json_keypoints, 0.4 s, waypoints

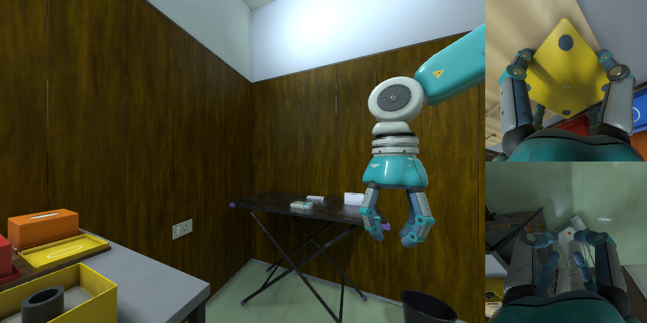R 475 -245 123, -2 4 -100, -99 -15 1, 36, tips 0 -25 123, 25 0 123, 0 25 123, -25 0 123. L 408 691 27, 0 0 -100, 40 92 0, 112, tips 0 63 125, 64 0 125, 0 -62 125, -64 0 124. Base. Head 0 0. Camera 168 0 241, 100 0 0, 0 -100 0
{"right": {"points": [477.3, -249.5, 242.9, 503.2, -241.1, 122.7, 447.6, -249.4, 123.3], "thumb": [0.0, -24.9, 122.8], "index": [24.5, 0.0, 123.0], "middle": [0.0, 24.7, 122.9], "ring": [-24.6, 0.0, 122.9]}, "left": {"points": [408.0, 691.2, 147.4, 434.0, 751.7, 27.4, 381.6, 630.9, 27.4], "thumb": [0.0, 62.9, 124.7], "index": [64.3, 0.0, 124.6], "middle": [0.0, -62.2, 125.1], "ring": [-64.3, 0.0, 124.0]}, "base": [0.0, 0.0, 0.000], "head": [0.001, 0.002]}

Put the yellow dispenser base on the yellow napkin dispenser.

{"right": {"points": [477.1, -249.6, 243.0, 502.9, -241.2, 122.8, 447.5, -249.5, 123.4], "thumb": [0.0, -25.0, 122.8], "index": [24.6, 0.0, 122.9], "middle": [0.0, 24.3, 123.2], "ring": [-24.9, 0.0, 123.4]}, "left": {"points": [406.8, 678.0, 207.1, 432.6, 730.4, 87.1, 380.7, 625.8, 87.0], "thumb": [0.0, 52.2, 126.3], "index": [42.8, 0.0, 127.3], "middle": [0.0, -43.4, 127.4], "ring": [-42.7, 0.0, 126.8]}}
